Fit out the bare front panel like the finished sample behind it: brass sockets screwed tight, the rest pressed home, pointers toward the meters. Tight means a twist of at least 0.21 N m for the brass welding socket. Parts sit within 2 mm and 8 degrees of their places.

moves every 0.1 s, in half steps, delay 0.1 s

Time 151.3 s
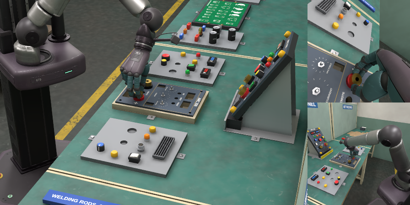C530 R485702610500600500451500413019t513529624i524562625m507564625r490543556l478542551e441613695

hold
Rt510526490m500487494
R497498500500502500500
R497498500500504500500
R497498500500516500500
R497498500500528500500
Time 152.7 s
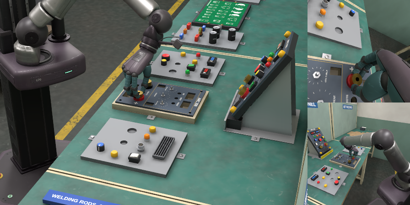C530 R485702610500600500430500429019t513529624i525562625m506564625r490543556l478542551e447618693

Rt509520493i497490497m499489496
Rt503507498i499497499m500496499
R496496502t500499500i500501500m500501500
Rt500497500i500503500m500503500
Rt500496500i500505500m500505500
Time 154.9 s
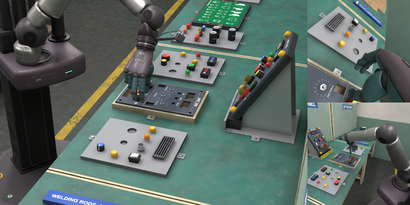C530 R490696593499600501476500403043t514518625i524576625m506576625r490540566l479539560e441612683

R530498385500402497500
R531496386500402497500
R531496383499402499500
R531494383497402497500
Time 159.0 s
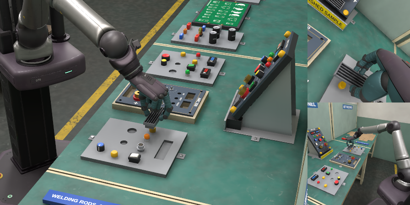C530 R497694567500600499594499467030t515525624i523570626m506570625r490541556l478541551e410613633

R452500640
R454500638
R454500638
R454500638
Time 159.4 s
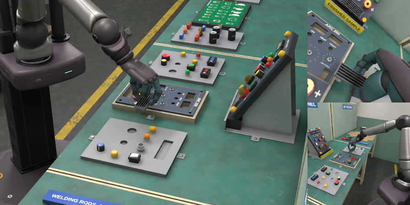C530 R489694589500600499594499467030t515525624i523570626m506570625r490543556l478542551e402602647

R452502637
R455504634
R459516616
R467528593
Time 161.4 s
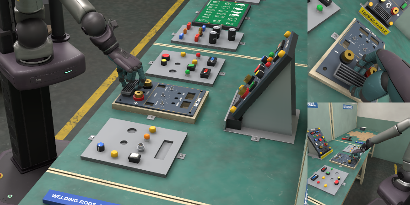C530 R478702623501600502595500468030t515525624i524570626m506570625r490543556l478542551e393595666

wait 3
R497502500
Rt500508498i500496499m500497499
R497504500t500503500i500499500m500499500
Rt500499500i500501500m500501500
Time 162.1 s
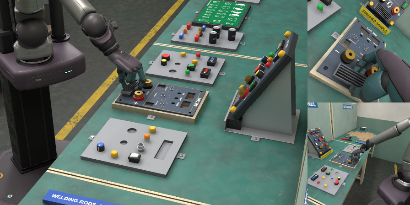C530 R478703623501600502595500468030t515525624i524570626m506570624r490543556l478542551e393595665

Rt500497500i500503500m500503500
Rt500496500i500505500m500504500
hold
Rt500497500i500502500m500501500r500498504l501498502
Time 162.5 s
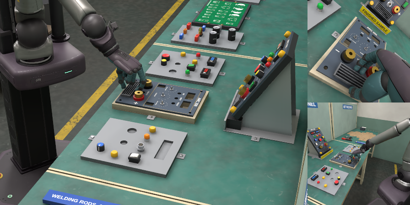C530 R478704623501600502595500468038t515521625i524575626m506574625r490543556l478542551e393595664

Rr500499504l500499503
Rr500498507l501498505
Ri500499500m500500501l500499504
Rr500500503
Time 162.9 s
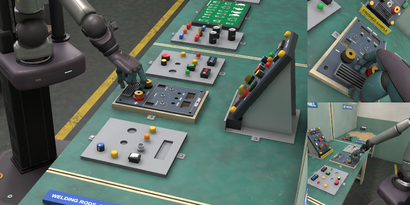C530 R478704623501600502595500468040t515519625i524575626m506574625r490541562l479540556e393595664

R499496501r500500502l500500502
R499494501r500500502
R497486500l501500502
R497476497t500506500i500494500m500494500r500499502
R500462483500506500500
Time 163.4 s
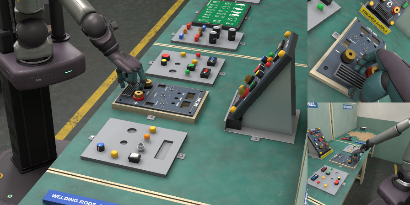C530 R478703623501600502595500468040t515519625i524574626m506574626r490541565l478540558e393595665

R502456466500510500500t500503499i499497499m500498499
R508462430500518500500t500507499i499496499m500496499r500500499l500500499
R510476399500524500500t500501500i500499500m500499500r500501500l500500501
R513488374499530501500
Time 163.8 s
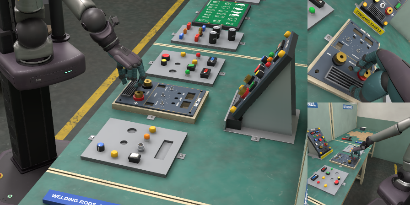C530 R479697619501600502593500464029t515525624i523569625m506569625r490540566l479540559e393595667

R514496364497532500500r500500501
R515498360497532500500
R514498358497532500500
R515498357497534500500
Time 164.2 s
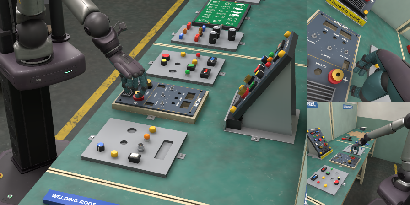C530 R482696595501600501585500447027t515526624i524568626m506568625r490540566l479539560e401599656

R514498358499534501500
R514498358497534500500
R514498358497532500500
R514498358497532500500
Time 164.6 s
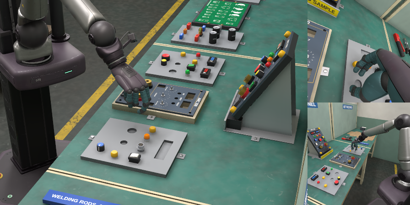C530 R484696572500600501573500432027t515526624i524568626m506568625r490540567l479539560e411605646

R515500362499532501500
R513504377499528501500
R512508398499524499500
R508514428499518499500
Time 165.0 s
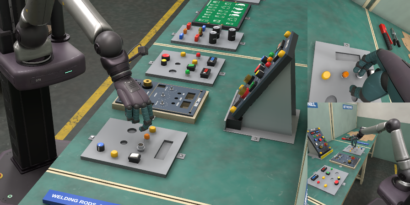C530 R487696551500600501561501421027t515526624i524568626m506568625r490540567l479539560e420614637

R503518453499514499500
R501516476
hold
hold
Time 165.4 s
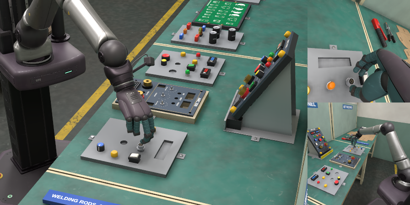C530 R488699543500600501555500417027t515526624i524568626m506568625r490540567l479539560e423618634

hold
hold
R497512500
R496524502t500502500i500499500m500499500
R496532502
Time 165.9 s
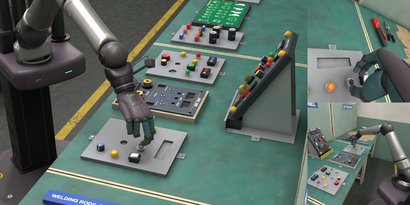C530 R488700543500600500555500416027t515526624i524568626m506568625r490540567l479539560e423619634

R496530502t500505500i500494500m500495500
R497524500t500505500m500495500
Rt500505500i500494500m500495500
R499508501t500504500i500494500m500495500
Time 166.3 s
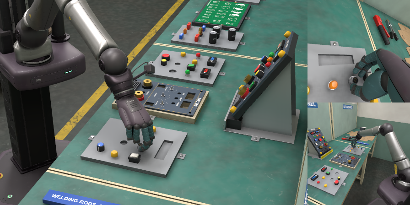C530 R488705543500600500555500416017t515531624i524563626m506563625r490540567l479539560e424620632

Rt500504500i500494500m500495500
R499502501t500499500i500494500m500495500
Rt500503499i499498499m500499499
Rt501509497i499497498m500498498r500500498l500500498
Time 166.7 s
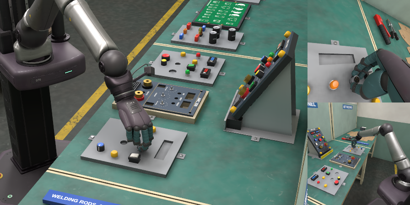C530 R488706543500600500555500416013t515531625i524558626m506559626r490540567l479539560e424620632

Rt501515496i499497498m500497498r500500497
R497494500t502514496i499495498m499495498l501500497
R499486501r500500497
R497466503t502511497m499493497r500500497l501501497
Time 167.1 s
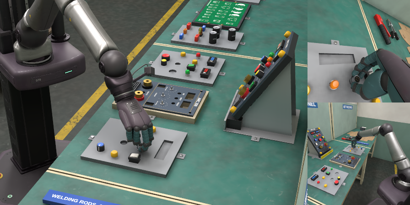C530 R488706543500600500555500416011t515533624i524558625m506560626r490540564l479540557e424620632

R497446511r500500497
R498432540
R499432574r500500497l500500498
R498446609
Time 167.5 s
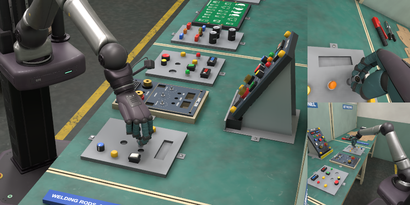C530 R488698546500600500555500417010t515534624i524558625m506560626r490540561l479540555e422615638

R499464632
R499480646t501511497r499501498l500500498
R498492650
R498496653
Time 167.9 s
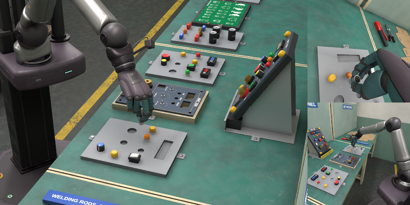C530 R488692563500600500555500417010t515534624i524558625m506560626r490540558l479540553e420607650

R498498653r500501499l500501499
R498498653
R496500654
R498500653r500502499
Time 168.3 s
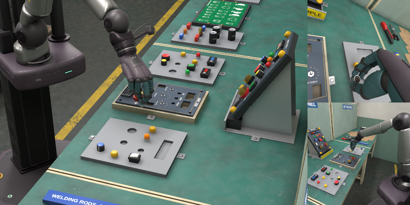C530 R488692588500600500555499416010t515534624i524558625m506560626r490541557l478541551e415600666

R498504650
R497514630
R497528605
R497536567
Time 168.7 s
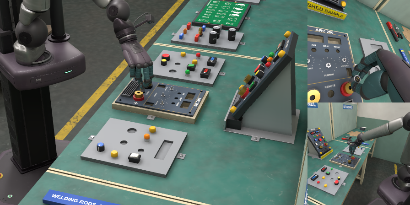C530 R488693613500600500555500417010t515534624i524558625m506560626r490543556l478541551e408596680

R498536537
R497526514
hold
hold
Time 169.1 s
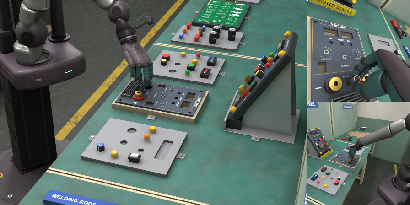C530 R488699620500600500555500417010t515534624i524558625m506560626r490543556l478541551e410596681

hold
Rt500510497m500492496
hold
hold
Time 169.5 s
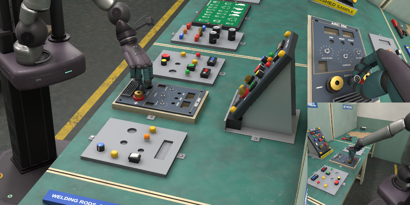C530 R488699620500600500555500417010t515534624i524558625m506560626r490543556l478541551e410596681

R497500503493498499500e505500518
R497502506487496496500
R499504507487494496500
R499504504
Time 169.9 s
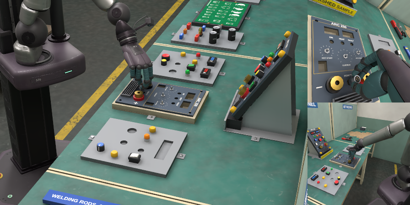C530 R488700620501600496556496417010t514533624i524558625m506560626r490543556l478541551e411597684

R496506502
R497508500499500499500
R497508500
R499508501
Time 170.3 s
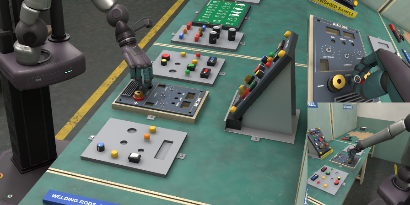C530 R488701620502600494557494418010t514533624i524558625m506560626r490543556l478541551e411597685

R499506501
R497504500
hold
hold
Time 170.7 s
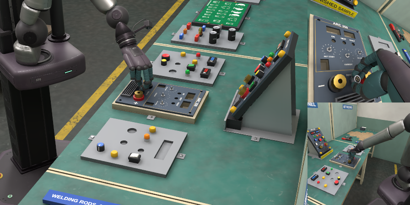C530 R488701620502600494557493418010t514533624i524557625m506560626r490543556l478541551e412597685

R497508500
R497512500
R497516500
R497520500t502511497
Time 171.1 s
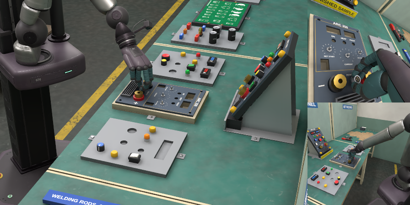C530 R488702620503600494557493418010t514533624i524557625m506560625r490543556l478541551e413597685

R497522500
R496520502
R496524502
R496526502
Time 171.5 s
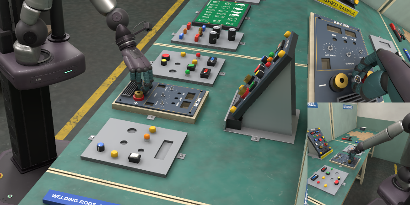C530 R488703620503600493557493418010t514533624i524557625m506560625r490543556l478541551e414598686

Ri499495499m500494498
R494524500t502507498i499497499m500496499
Rr500499502l500500501
hold
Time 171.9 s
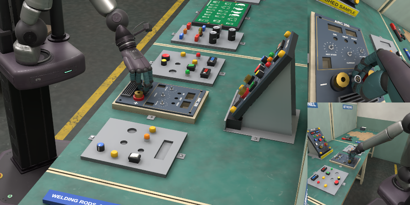C530 R488704621503600494557493418010t514534624i524557625m506561625r490543556l478541551e415598686

Rr500499503l501499502
hold
R496520499
R496510499
R496500499t501505499i500497499m500497499
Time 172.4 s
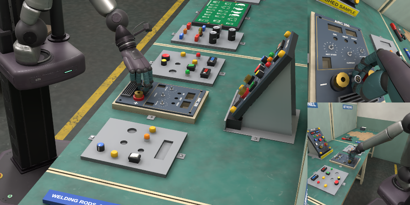C530 R488704621503600494557493418010t514533624i524558625m506561625r490542559l479540553e414598685

R496498499t500502500i500499500m500499500
R496496499t500499500i500501500m500501500
Rt500497500i500503500m500503500
Rt500496500i500504500m500505500
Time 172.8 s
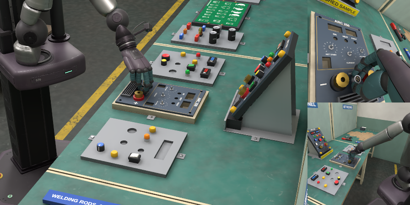C530 R488704621502600494557494418012t514533624i524558625m506561625r490542559l479540553e414598685

Rm500504500
Rt500499500
Rt501499500i500504500r500500502l500500502
Rr500499504l500498503
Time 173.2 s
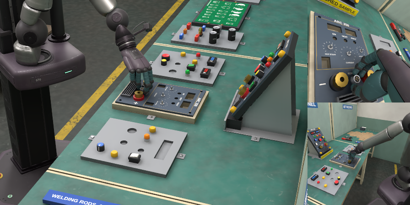C530 R488704620502600494557494418019t514529624i524562625m506566625r490542559l479540553e414598685

Rr500499505
R499498501m501500500r500498503l501499503
Rr500500502
R499494501r500500502
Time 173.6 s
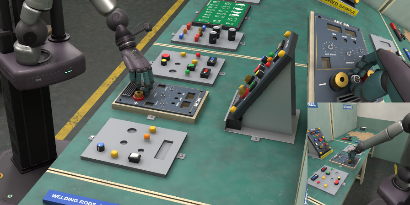C530 R488704620502600494557494418022t515529624i524565625m506566625r490540564l479539558e414598685

R497486500t500499501l500500501
R499476501t500493501i500506500m500506500l500500501
R509464508500494500500t500492500i500508500m500508500l500500501
R524456518501488501500
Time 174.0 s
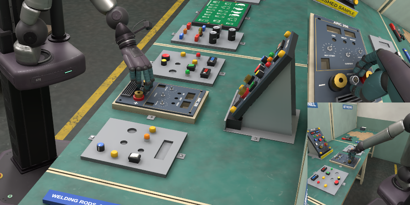C530 R488701621502600494557494418028t515525625i524569625m507569625r490540566l479539559e412597685

R556462537503480500500
R582474553503474500500
R602488567503468500500
R609494574503466503500
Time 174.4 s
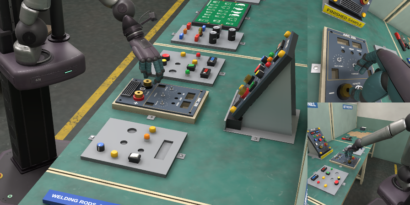C530 R499696628502600495567495426038t514521624i524573625m507574625r490540566l479539559e412597683

R612498577503464503500
R612498577504464501500
R614498578504464501500
R615498577503464500500
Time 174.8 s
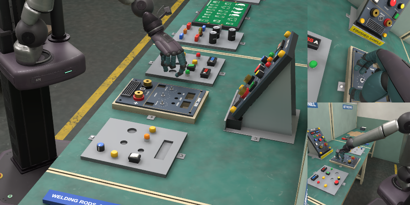C530 R518696640501600497581498441038t514521624i524573625m507574625r490540566l479539559e421600681

R615498577503464500500
R611500575503464500500
R599506567503468500500
R582514556501472501500
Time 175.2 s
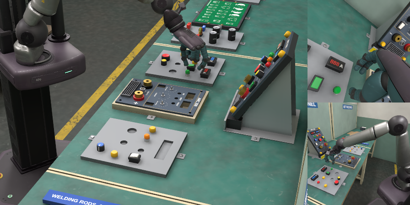C530 R536696652501600499591499458038t514521624i524573625m507574625r490540566l479539559e431606677

R557520538501480501500
R535524525501486501500
hold
R506510506501496499500
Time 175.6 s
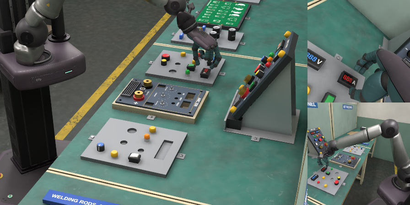C530 R543699657499600500594500466038t514521624i524573625m507574625r490540566l479539559e436609675

hold
hold
hold
hold
R497512500
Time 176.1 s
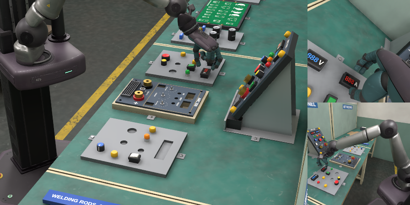C530 R544700657500600500594500467038t514521624i524573625m507574625r490540566l479539559e437610675

R497524500t501501500m500499500
R497532500t501505500i499497500m500497500r500500499
R499530501i500495500m500495500r499500500
R497522500i500495500m500495500
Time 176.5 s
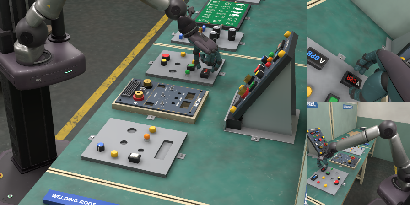C530 R544704657500600500594500467033t515523624i524572625m507572625r490540566l479539559e439611675

R497512500t500503500i500495500m500495500r500500501
R497506500t500503500i500495500m500495500
R497504500t500498500i500495500m500499500
Rt500502499i500499499m500498499r500500499
